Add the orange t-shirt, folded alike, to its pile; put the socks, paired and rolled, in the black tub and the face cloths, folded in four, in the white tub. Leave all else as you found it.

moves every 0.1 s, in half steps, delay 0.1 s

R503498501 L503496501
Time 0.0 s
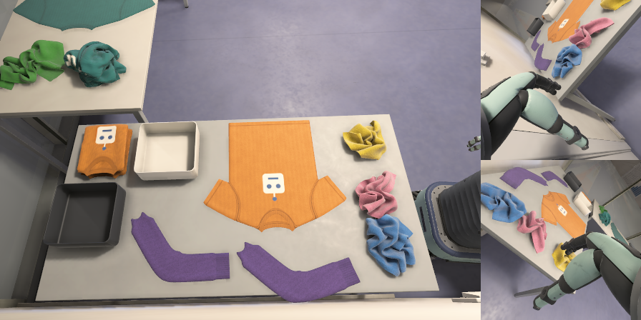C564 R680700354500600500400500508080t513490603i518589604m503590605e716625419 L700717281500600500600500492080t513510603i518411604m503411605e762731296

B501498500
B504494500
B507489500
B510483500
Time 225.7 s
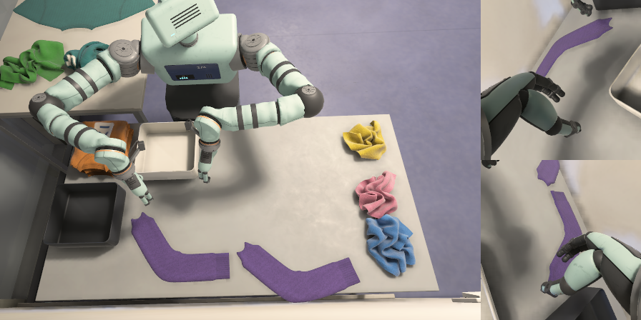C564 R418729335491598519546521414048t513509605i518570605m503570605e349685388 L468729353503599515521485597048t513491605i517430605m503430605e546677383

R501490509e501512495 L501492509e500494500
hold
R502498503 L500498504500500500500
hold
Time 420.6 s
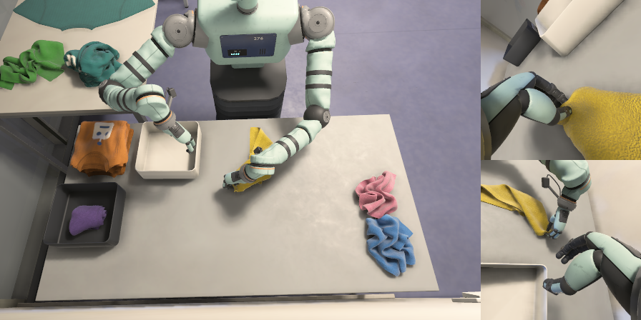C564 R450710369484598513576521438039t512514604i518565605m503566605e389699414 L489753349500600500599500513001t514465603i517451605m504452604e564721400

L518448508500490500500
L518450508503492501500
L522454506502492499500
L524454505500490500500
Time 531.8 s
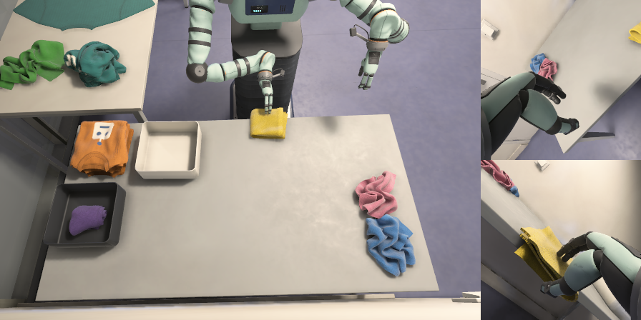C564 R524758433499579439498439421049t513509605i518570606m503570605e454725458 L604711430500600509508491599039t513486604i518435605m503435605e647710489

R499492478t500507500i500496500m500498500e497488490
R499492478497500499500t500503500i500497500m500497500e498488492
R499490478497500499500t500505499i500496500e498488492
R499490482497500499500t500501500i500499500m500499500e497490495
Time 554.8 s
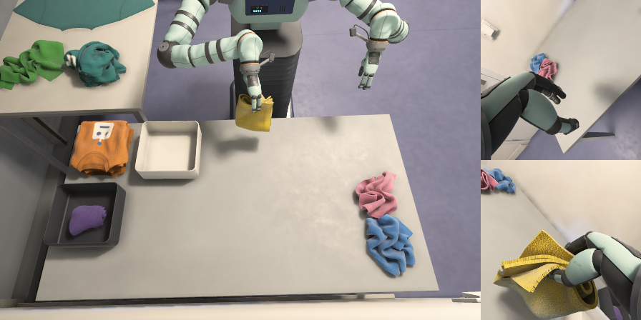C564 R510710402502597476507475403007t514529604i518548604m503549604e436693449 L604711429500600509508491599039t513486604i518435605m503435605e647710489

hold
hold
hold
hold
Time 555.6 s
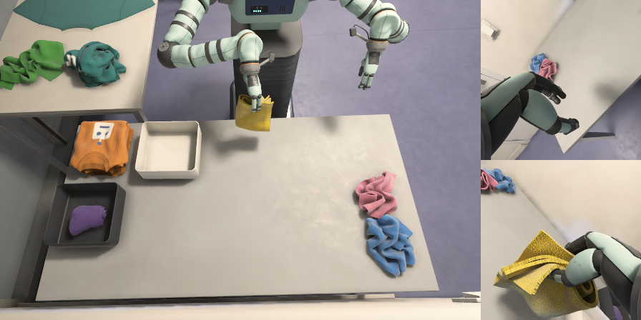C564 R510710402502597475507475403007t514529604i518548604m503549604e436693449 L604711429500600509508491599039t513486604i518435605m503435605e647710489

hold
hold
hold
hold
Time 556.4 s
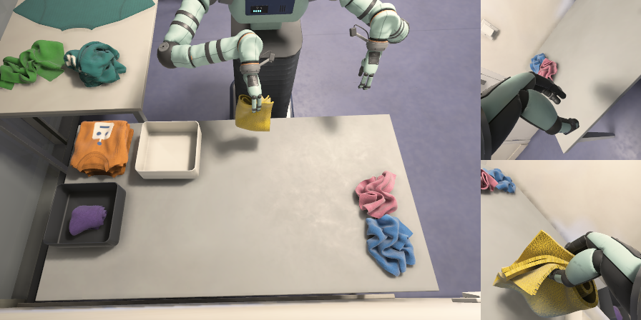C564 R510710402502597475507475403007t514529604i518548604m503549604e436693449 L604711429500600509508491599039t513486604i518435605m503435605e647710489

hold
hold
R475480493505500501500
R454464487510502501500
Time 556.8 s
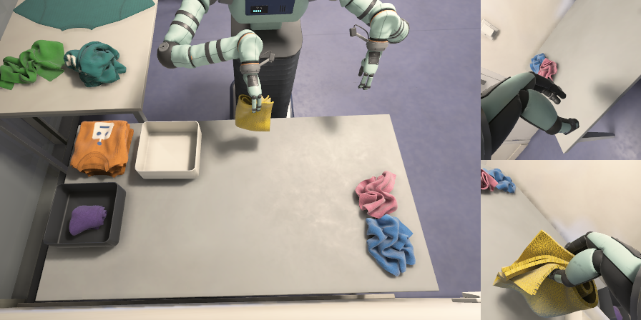C564 R508709401501597477507477403007t514529604i518548604m503549604e434692449 L604711429500600509508491599039t513486604i518435605m503435605e647710489

R445458485509502499500
R443460484509500499500
R442464483510500501500
R442470483508502502500
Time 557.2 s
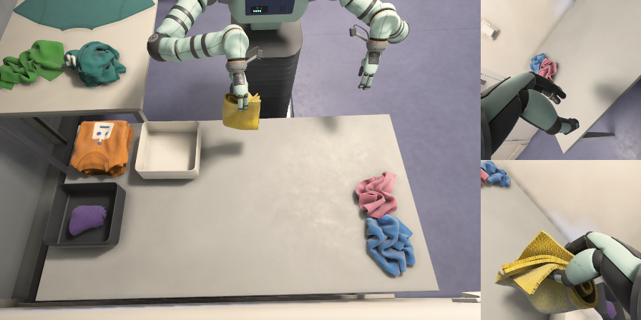C564 R496701398501599484506484401007t514529604i518548604m503549604e427686452 L603711430500600509508491599039t513486604i518435605m503435605e647710489

R439476482508502502500
R438484480509502499500
R436492481507502500500
R434494482
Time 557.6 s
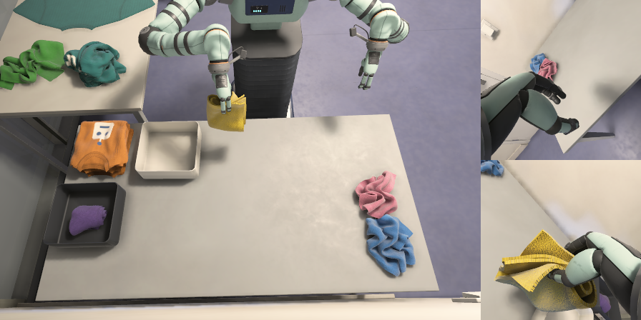C564 R482698393501600490505490401007t514529604i518548604m503549604e420683456 L603711429500600509508491599039t513486604i518435605m503435605e647710489

R433496480503502501500
R433498479504502500500
R431496480504502500500
R428496479
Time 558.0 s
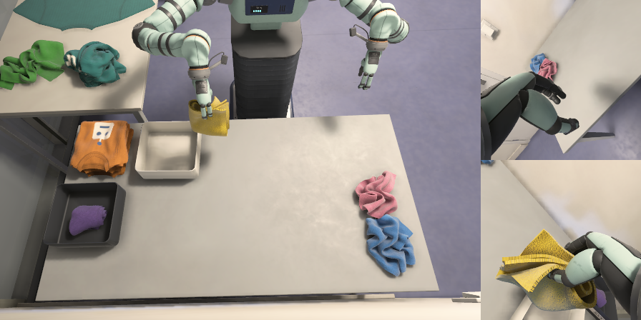C564 R467698389501600493504493400007t513529604i518548604m503549604e414683461 L603711429500600509508491599039t513486604i518435605m503435605e647710489

R428496479504502502500
R428498479
R425498478503500501500
R424498477504502500500
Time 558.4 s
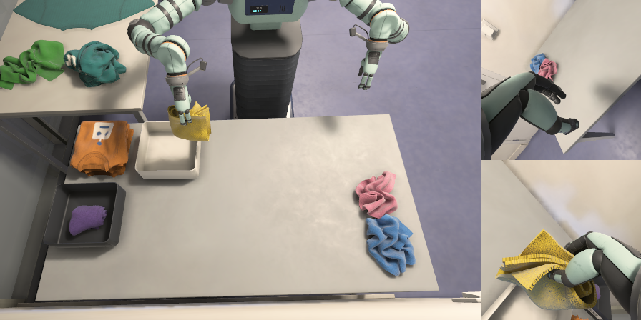C564 R453698384500600495503495400007t513529604i518548604m503549604e411683464 L603711429500600509508491599039t513486604i518435605m503435605e647710489

R422496476504502500500
R422496476503502501500
R419496475504502502500
R424496477
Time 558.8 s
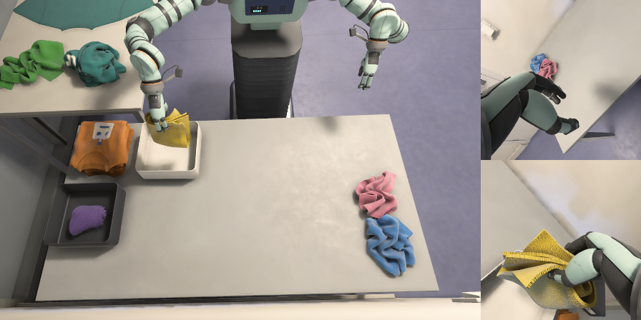C564 R433698377500600499502499400007t513529604i518548604m503549604e410682466 L603711429500600509508491599039t513486604i518435605m503435605e647710489

R454496487
hold
R499496503
hold
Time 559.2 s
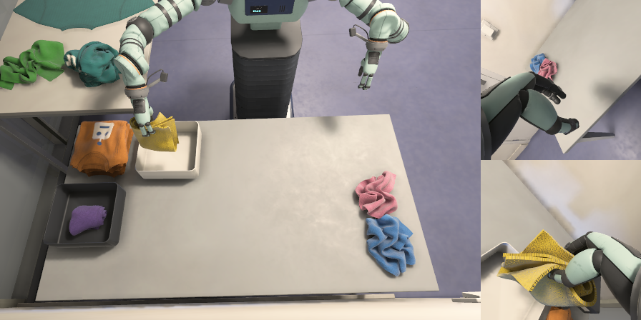C564 R427698375500600499502499400007t513529604i518548604m503549604e410682465 L603711429500600509508491599039t513486604i518435605m503435605e647710489

hold
R501498502502500499500
hold
hold
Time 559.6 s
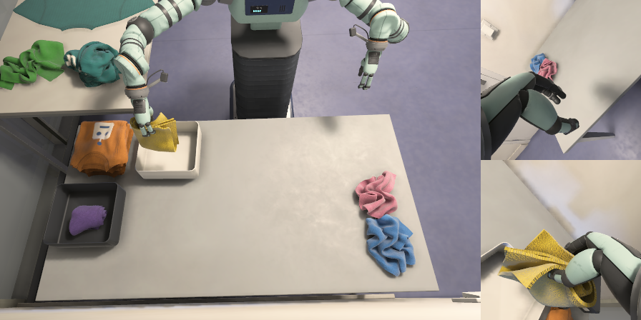C564 R427698375500600500502500400007t513529604i518548604m503549604e410682465 L603711429500600509508491599039t513486604i518435605m503435605e647710489

R500496504
hold
hold
hold
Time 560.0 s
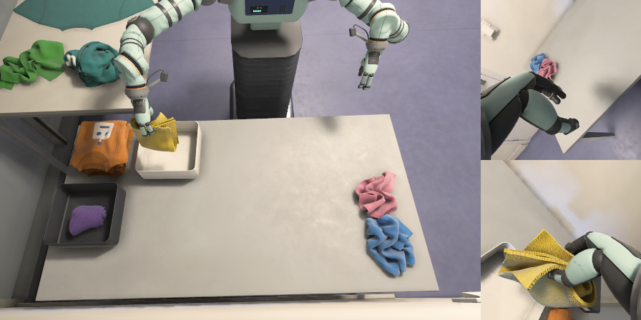C564 R427698376500600500502500400007t513529604i518548604m503549604e410682465 L603711430500600509508491599039t513486604i518435605m503435605e647710489

hold
hold
hold
hold
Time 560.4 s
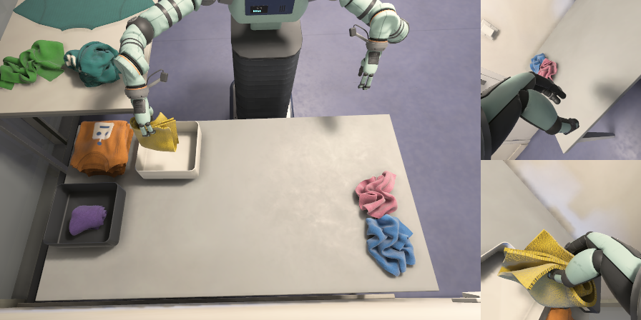C564 R427698376500600500502500400007t513529604i518548604m503549604e410682465 L603711429500600509508491599039t513486604i518435605m503435605e647710489

hold
hold
hold
hold
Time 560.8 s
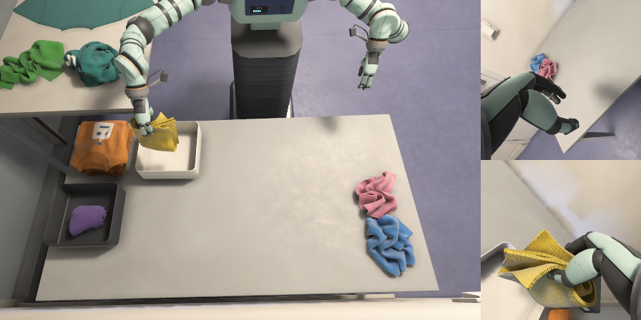C564 R427698376500600500502500400007t513529604i518548604m503549604e410682465 L603711429500600509508491599039t513486604i518435605m503435605e647710489

hold
hold
R498508501496500500500
R496522500490500499500
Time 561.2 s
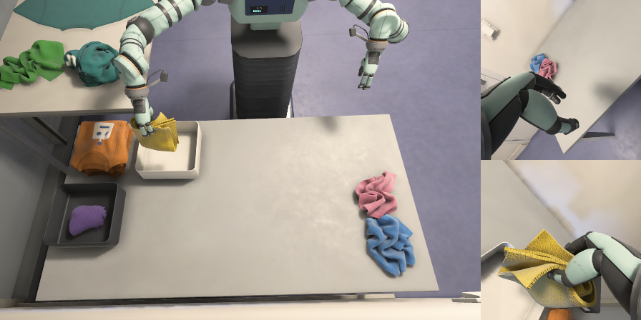C564 R427699375500600499502499400007t513529604i518548604m503549604e410683466 L603711429500600509508491599039t513486604i518435605m503435605e647710489

R494528501488500500500
R495528503487500501500
R497526502487500501500
R497526502488500500500
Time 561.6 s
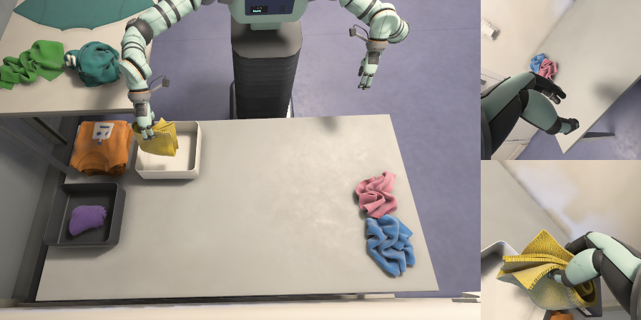C564 R426705375500600490502490400007t513529604i518548605m503549604e407687469 L603711429500600509508491599039t513486604i518435605m503435605e647710489

R498526504486500499500
R498526504483500498500
R499526503481500499500
R499524503481500499500
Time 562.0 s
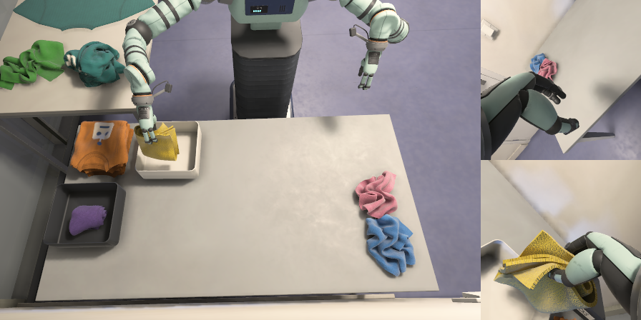C564 R425712375500597477501477403007t513530604i518548605m503550604e404693476 L603711429500600509508491599039t513486604i518435605m503435605e647710489

R499524503481500499500
R500524504481500499500
R500526504481500499500
R499524503481500499500
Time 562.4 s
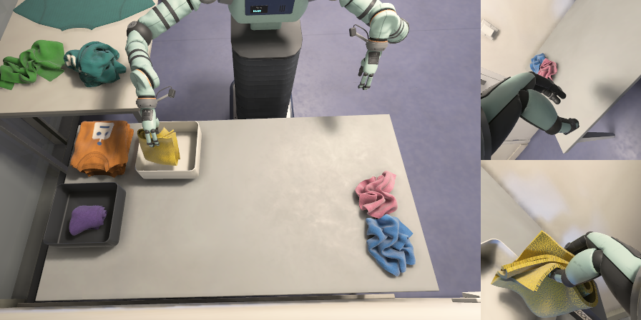C564 R425718374501593463501463407006t513530604i518549605m503550605e402700482 L603711429500600509508491599039t513486604i518435605m503435605e647710489

R500524504482500501500i498488496
R500522504484500500500
R500512504490500499500
Rt502518493i500488495
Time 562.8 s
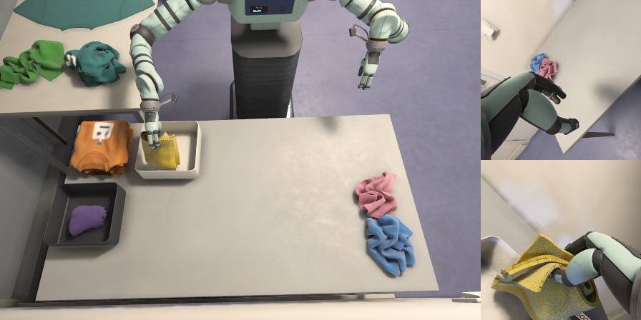C564 R425723374501588453501453412006t513530604i517549605m503550605e402706486 L603711429500600509508491599039t513486604i518435605m503435605e647710489

R501498502
hold
hold
hold
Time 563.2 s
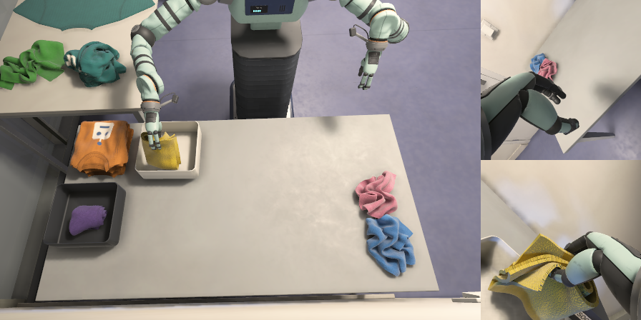C564 R425723374501588453501453412006t513531604i518549605m503550605e402706485 L603711429500600509508491599039t513486604i518435605m503435605e647710489

hold
R502494503
hold
R499496503
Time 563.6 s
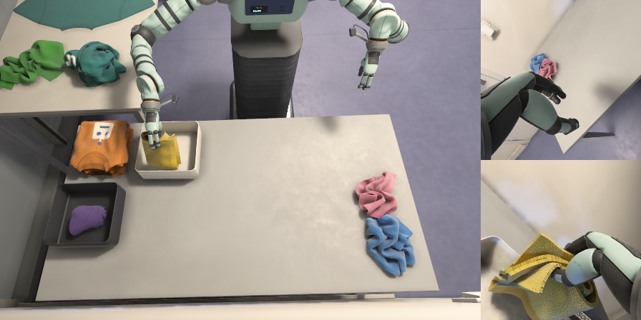C564 R425723375501588453501453412006t513531604i518549605m503550605e402706485 L603711429500600509508491599039t513486604i518435605m503435605e647710489

hold
hold
hold
hold
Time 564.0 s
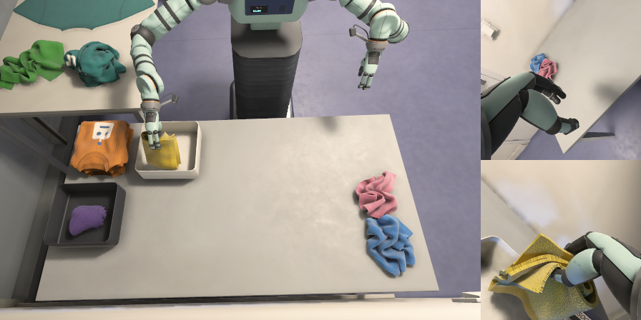C564 R425723375501588453501453412006t513531604i518549605m503550605e402706486 L603711429500600509508491599039t513486604i518435605m503435605e647710489

hold
hold
hold
hold
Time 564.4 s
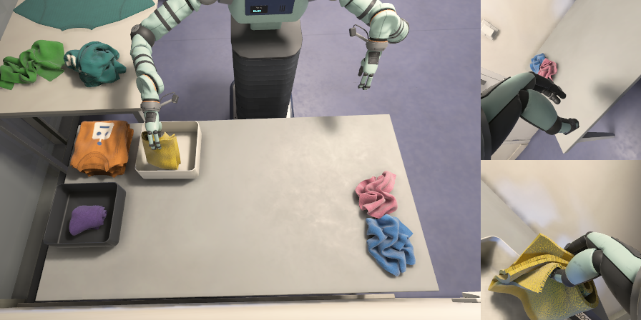C564 R425723375501588453501453412006t513531604i518549605m503550605e402706486 L603711429500600509508491599039t513486604i518435605m503435605e647710489

hold
hold
hold
hold
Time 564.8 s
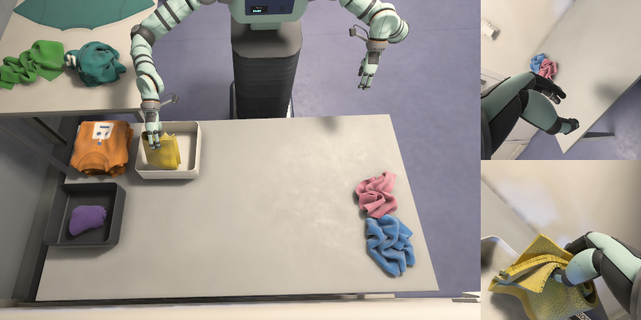C564 R425723375501588453501453412006t513531604i518549605m503550605e402706486 L603711429500600509508491599039t513486604i518435605m503435605e647710489

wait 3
R506498490
R509498479
R510500481
R507502489
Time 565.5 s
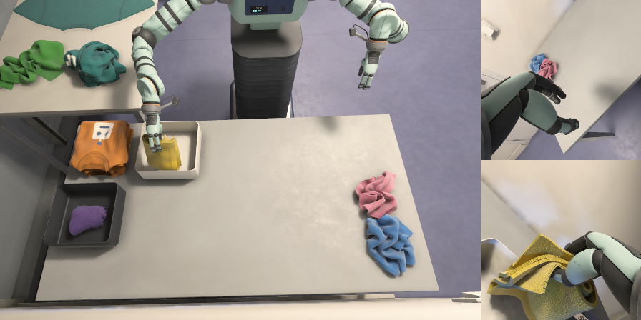C564 R427724371501589454501454411006t513531604i518549605m503550605e404707482 L603711429500600509508491599039t513486604i518435605m503435605e647710489

R503502498
R500506507
R500508516
R500510521501500502500
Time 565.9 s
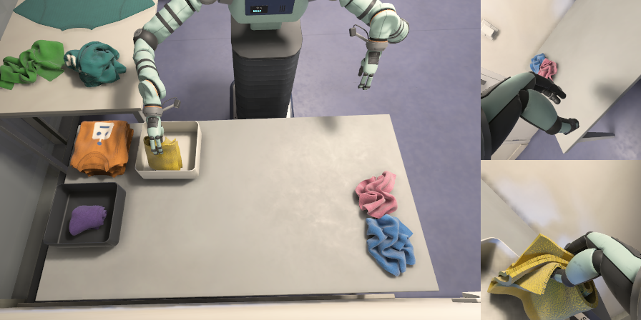C564 R427725372501588453501453412006t513531604i518549605m503550605e404708483 L603711430500600509508491599039t513486604i518435605m503435605e647710489

R500512521503500501500
R500512521
R500512523504498500500
R499514526507500500500
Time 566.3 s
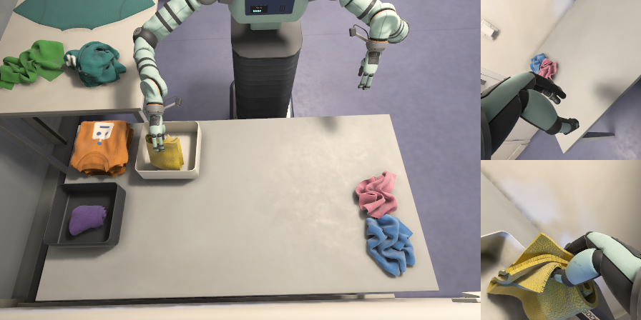C564 R427729375501589455501455411006t513530604i518549605m503550605e403709486 L603711429500600509508491599039t513486604i518435605m503435605e647710489

R499516526507500500500
R501516525507500500500
R501516525509500499500
R501516525509500499500
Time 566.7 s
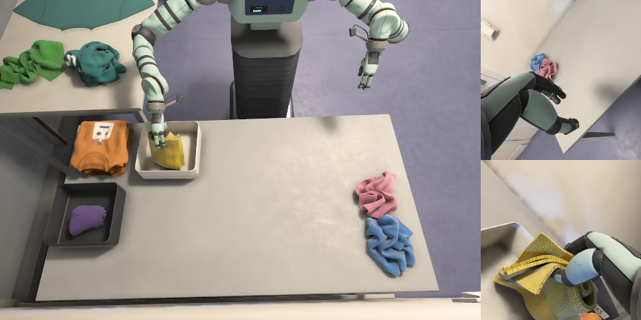C564 R427733381501592461501461408006t513530604i518549605m503550605e401708490 L603711430500600509508491599039t513486604i518435605m503435605e647710489

R500518523509500499500
R500518521512500500500
R500518521512500500500
R499520519512498500500
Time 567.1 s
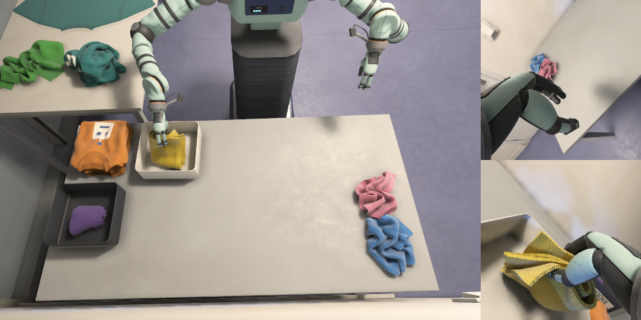C564 R427738386501595468501468405006t513530604i518548605m503550605e400708492 L603711429500600509508491599039t513486604i518435605m503435605e647710489

R501522518514498501500
R500520516513500502500
R499510510
R500500504502500499500
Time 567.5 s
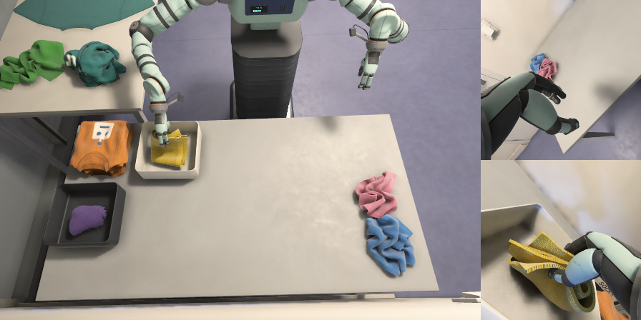C564 R426743389500597475502475403006t513530604i518548605m503550604e400707492 L603711429500600509508491599039t513486604i518435605m503435605e647710489

R501496502502500499500
hold
hold
R499500510505500501500
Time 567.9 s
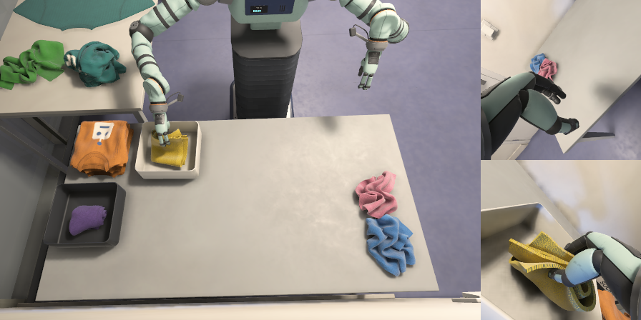C564 R427743389501597476502476403006t513530604i518548605m503550604e400707492 L603711429500600509508491599039t513486604i518435605m503435605e647710489

R499502519512500500500
R500502521513500499500
R501502518514500501500
R500504516514500501500
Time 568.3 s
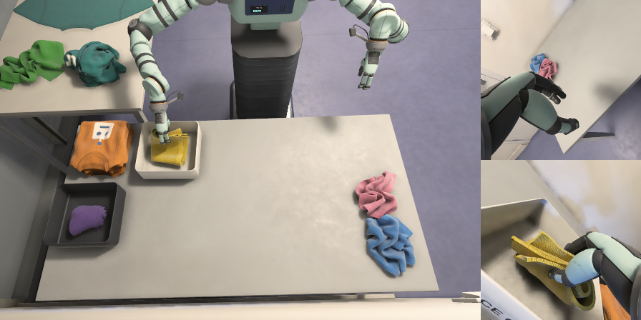C564 R426744393500599484502484401007t513530604i518548605m503550604e399705492 L603711430500600509508491599039t513486604i518435605m503435605e647710489

R501504513513500499500
R501504513516500500500
R500506512519500501500
R499506510521500500500
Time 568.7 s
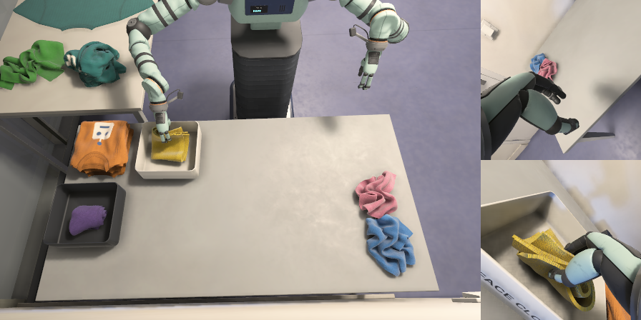C564 R426746396500600498502498400006t513530604i518548605m503550604e399702490 L603711430500600509508491599039t513486604i518435605m503435605e647710489

R501506509521500500500
R501508509520500502500
R501506506517500502500
R500502504512500500500
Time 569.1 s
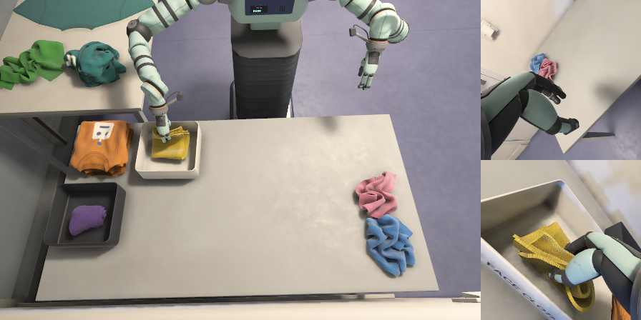C564 R426748398500599512502512401006t513529604i518548605m503550604e400701485 L603711429500600509508491599039t513486604i518435605m503435605e647710489

hold
hold
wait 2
R502504499496500500500
R500508496490500499500
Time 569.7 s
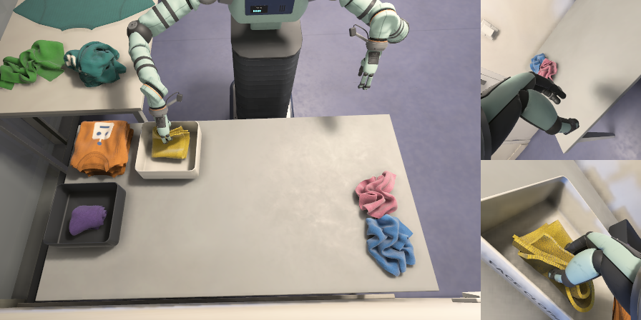C564 R426749398500599514502514401006t513529604i518548605m503550604e401701485 L603711430500600509508491599039t513486604i518435605m503435605e647710489

R500508496488500500500
R500508496487500501500
R500506493486500499500
R500506493488500500500
